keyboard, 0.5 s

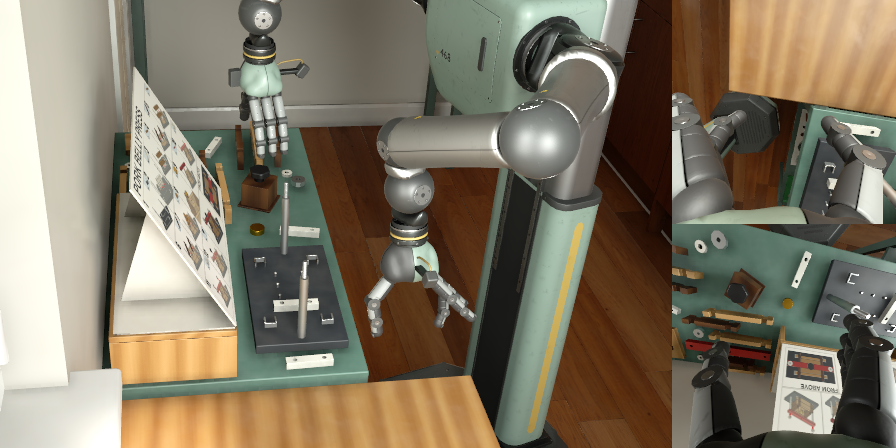R -98 851 1610, 0 100 0, 42 0 -91, 126, tips 0 -75 145, 23 74 147, 0 74 147, -23 74 147. L 177 976 1206, 8 98 -19, -97 4 -25, 88, tips 0 54 145, 23 -100 132, 0 -52 147, -23 -102 129. Base. Camera 1078, 3 55 84, 100 -6 0

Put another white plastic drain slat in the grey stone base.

L> a96 f27 i18 e2 j4
